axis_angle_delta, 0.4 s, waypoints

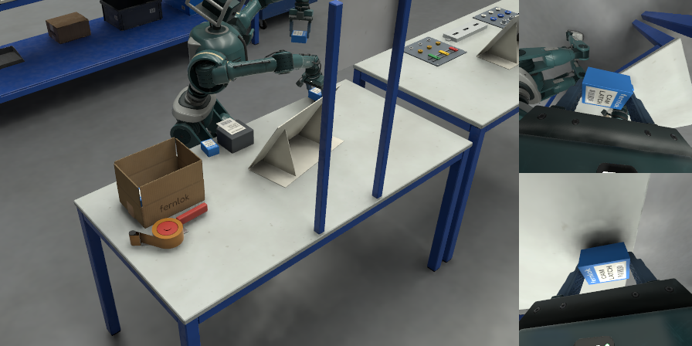R 462 175 33, 15 28 -95, -87 48 1, 73. L 343 341 252, 0 -26 -97, 100 -1 0, 72. Base. Camera 722 -2350 1468, -17 78 -60, 98 21 -1

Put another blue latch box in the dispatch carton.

right position: -4.6 -10.2 10.7; rotation: 0.01 0.00 1.00 7.8; gripper: 6.0
left position: 3.5 -16.4 0.6; rotation: -0.94 0.32 -0.16 1.0; gripper: 6.0
base: 0.0 0.0 0.0
